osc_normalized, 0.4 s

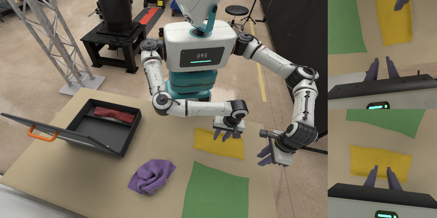R 423 85 58, 0 -1 -100, -33 -94 1, 34. L 562 232 82, 0 0 -100, -93 37 0, 28. Base. Camera 746 -230 780, -61 4 -79, 10 99 -2

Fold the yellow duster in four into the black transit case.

[0.002, 0.008, -0.025, 0.000, 0.001, -0.015, 0.40, 0.000, 0.000, 0.000, 0.000, 0.000, 0.000, 0.56, 0.000, 0.000, 0.000]
